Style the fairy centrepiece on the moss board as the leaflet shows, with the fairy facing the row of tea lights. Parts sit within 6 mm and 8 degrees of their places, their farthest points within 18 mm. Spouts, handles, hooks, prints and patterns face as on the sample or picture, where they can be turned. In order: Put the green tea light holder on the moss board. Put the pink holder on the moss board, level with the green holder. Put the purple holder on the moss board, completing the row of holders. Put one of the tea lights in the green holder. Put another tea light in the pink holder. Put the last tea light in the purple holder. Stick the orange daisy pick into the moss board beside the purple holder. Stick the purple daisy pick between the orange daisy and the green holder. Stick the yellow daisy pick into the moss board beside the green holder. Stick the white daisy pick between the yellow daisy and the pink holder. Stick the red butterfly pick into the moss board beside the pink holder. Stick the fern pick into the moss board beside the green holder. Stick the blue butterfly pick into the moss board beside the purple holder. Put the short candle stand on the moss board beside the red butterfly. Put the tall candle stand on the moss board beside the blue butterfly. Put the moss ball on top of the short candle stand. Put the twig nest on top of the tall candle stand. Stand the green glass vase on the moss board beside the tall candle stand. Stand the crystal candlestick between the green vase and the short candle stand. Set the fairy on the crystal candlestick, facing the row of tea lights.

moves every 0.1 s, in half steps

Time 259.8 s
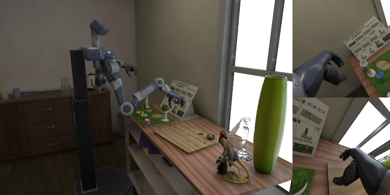C514 R556618629513598512599487496068t515505624i524588626m506588625r490540566l479539560e464610592 L465577758533594509409534476028t515474624i523432625m506431625r490459566l479461559e384603749

R542508439511534492500
R543508440513534490500
R541508442512534489500
R540508440510534490500
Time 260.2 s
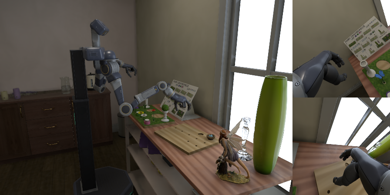C514 R567620616523596516594483470068t515505624i524588626m506588625r490540566l479539560e463611592 L465577758533594509409534476028t515474624i523432625m506431625r490459566l479461559e384603749

R540508440511534492500
R543506440513534490500
R541506442512534489500e517492492
R541508442510534490500
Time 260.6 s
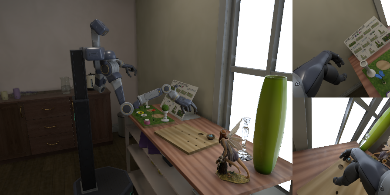C514 R577622603534592518581481445068t515505624i524588626m506588625r490540566l479539560e466609592 L465577758533594509409534476028t515474624i523432625m506431625r490459566l479461559e384603749

R540508440511534492500
R540510443513534490500
R541510442513534490500
R541512444513534490500
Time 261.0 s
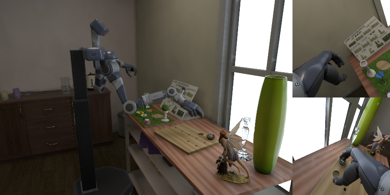C514 R587624590544588516563482424068t515505624i524588626m506588625r490540566l479539560e472607592 L465577758533594509409534476028t515474624i523432625m506431625r490459566l479461559e384603749

R540514443510534490500
R541520442510534490500
R543526440513534490500
R541534444511530492500
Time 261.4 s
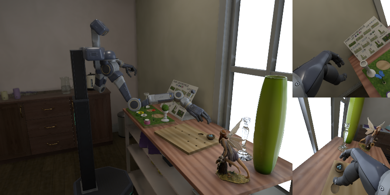C514 R597629577554584511540486409068t515505624i524588626m506588625r490540566l479539560e480602592 L465577758533594509409534476028t515474624i523432625m506431625r490459566l479461559e384603749

R536542451506522495500
R525542464503512498500
R514538479500506497500
R504530489
